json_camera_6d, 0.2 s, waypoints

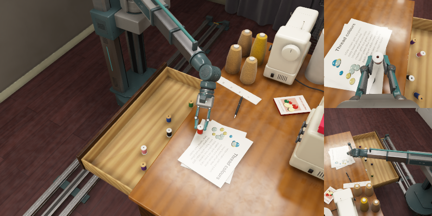R 168 78 1249, -16 98 10, -96 -18 22, 25. Camera 1836, -5 -65 -75
{"arm": {"position": [0.168, 0.078, 1.249], "rotation": [-0.229, 0.061, -0.971, -0.960, -0.178, 0.215], "gripper": 0.025}}

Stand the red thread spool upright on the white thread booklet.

{"arm": {"position": [0.211, 0.120, 1.214], "rotation": [-0.161, 0.067, -0.985, -0.983, -0.103, 0.154], "gripper": 0.010}}
